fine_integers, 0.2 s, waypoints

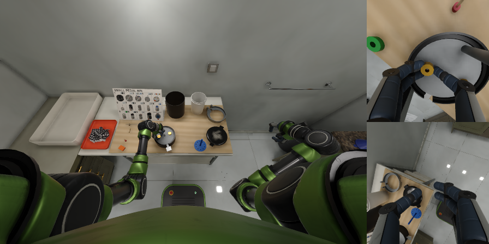R 404 -498 1216, 31 -15 -94, -87 -45 -22, 24, tips 0 -21 145, 12 20 146, -12 20 146. L 525 194 926, -4 5 -100, 67 -74 -6, 15, tips 0 18 145, 12 -16 146, -12 -14 146. Base. Head 0 58. Camera 103 -1 1821, 53 0 -85, 0 -100 0
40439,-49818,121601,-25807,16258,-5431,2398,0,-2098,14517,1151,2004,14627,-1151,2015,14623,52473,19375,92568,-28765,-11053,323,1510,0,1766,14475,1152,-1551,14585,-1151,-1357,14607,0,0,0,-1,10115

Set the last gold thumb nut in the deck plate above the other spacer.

40375,-49835,121595,-25813,16259,-5446,2464,0,-2116,14499,1152,2036,14621,-1152,1994,14621,52401,19234,92707,-30808,-1717,78,48,0,-243,13593,1151,166,13857,-1152,145,13981,-7,8,3,-5,10116
